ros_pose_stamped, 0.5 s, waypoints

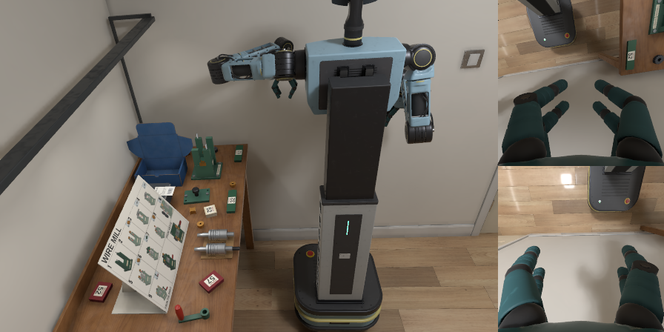R 291 -289 990, 0 0 -100, 0 100 0, 112, tips 19 -66 131, 19 66 131, -19 66 131, -19 -66 131. L 330 236 1141, -1 0 -100, 16 99 0, 37, tips 19 27 131, 19 -26 131, -19 -26 131, -19 26 131. Base. Camera -1241 248 1897, 80 10 -59, 6 -99 -8
right_pose: {position: {x: 0.2910, y: -0.2895, z: 0.9901}, orientation: {x: 0.000, y: -1.000, z: 0.000, w: 0.001}}
right_gripper: {position: 0.1117}
right_thumb: {thumb_x: 0.0186, thumb_y: -0.0659, thumb_z: 0.1311}
right_index: {index_x: 0.0186, index_y: 0.0657, index_z: 0.1312}
right_middle: {middle_x: -0.0186, middle_y: 0.0657, middle_z: 0.1312}
right_ring: {ring_x: -0.0186, ring_y: -0.0657, ring_z: 0.1312}
left_pose: {position: {x: 0.3296, y: 0.2362, z: 1.1406}, orientation: {x: -0.081, y: -0.997, z: -0.001, w: 0.003}}
left_gripper: {position: 0.0370}
left_thumb: {thumb_x: 0.0186, thumb_y: 0.0267, thumb_z: 0.1313}
left_index: {index_x: 0.0186, index_y: -0.0265, index_z: 0.1311}
left_middle: {middle_x: -0.0186, middle_y: -0.0263, middle_z: 0.1314}
left_ring: {ring_x: -0.0186, ring_y: 0.0264, ring_z: 0.1309}
base: {forward: 0.0000, left: 0.0000, turn_left: 0.000}

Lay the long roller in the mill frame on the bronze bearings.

right_pose: {position: {x: 0.2914, y: -0.2906, z: 0.9897}, orientation: {x: 0.000, y: -1.000, z: 0.000, w: 0.001}}
left_pose: {position: {x: 0.3297, y: 0.2352, z: 1.1402}, orientation: {x: -0.081, y: -0.997, z: -0.001, w: 0.003}}
left_gripper: {position: 0.0373}
left_index: {index_x: 0.0186, index_y: -0.0261, index_z: 0.1308}
left_middle: {middle_x: -0.0186, middle_y: -0.0266, middle_z: 0.1315}
left_ring: {ring_x: -0.0186, ring_y: 0.0256, ring_z: 0.1314}
base: {forward: -0.0017, left: 0.0139, turn_left: 0.048}
